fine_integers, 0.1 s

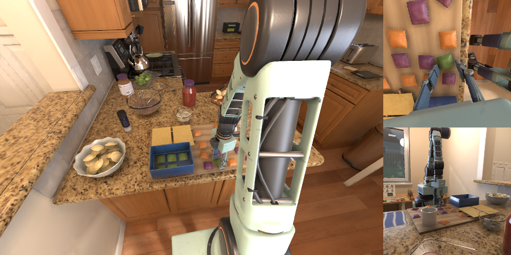R 379 -72 955, -1 0 -100, -97 -23 1, 52. Base. Camera 2 122 1553, 72 -12 -68, -16 -99 0
37852,-7169,95498,24613,-19438,-104,5190,0,0,0

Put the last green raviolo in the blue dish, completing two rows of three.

37852,-7169,95298,24617,-19433,-102,5189,-2,-15,-1
